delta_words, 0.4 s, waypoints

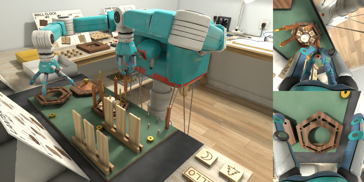R -369 439 837, 1 100 1, -100 0 2, 126, tips 0 -94 109, 94 0 110, 0 94 110, -94 0 110. L -35 339 792, 1 100 0, 51 0 86, 10, tips 0 11 124, 13 0 123, 0 -13 124, -11 0 123. Base. Camera 524, 1 48 88, 100 -2 0

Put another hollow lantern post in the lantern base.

R right 0t500500500i500500500m500500500r500500500 L down 54 tipaway 0 close 10t500496498i496499498m500506497r504499498 B500500500
